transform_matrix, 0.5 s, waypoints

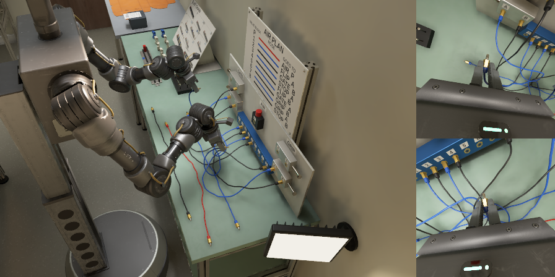R 556 -154 126, 39 -10 -91, -23 -97 1, 12. L 556 155 210, 40 4 -91, 10 -99 0, 12. Base. Camera 119 -1053 1177, 27 65 -71, 92 -38 0
right matrix: 0.890 -0.232 0.392 0.556 -0.208 -0.973 -0.103 -0.154 0.405 0.010 -0.914 0.126; gripper: 0.012
left matrix: 0.909 0.105 0.404 0.556 0.096 -0.994 0.042 0.155 0.407 0.001 -0.914 0.210; gripper: 0.012
base: 0.000 0.000 0.000

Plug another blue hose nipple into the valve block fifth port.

right matrix: 0.911 -0.074 0.407 0.633 -0.064 -0.997 -0.037 -0.155 0.408 0.007 -0.913 0.081; gripper: 0.000
left matrix: 0.910 -0.062 0.410 0.653 -0.058 -0.998 -0.021 0.145 0.411 -0.005 -0.912 0.229; gripper: 0.000
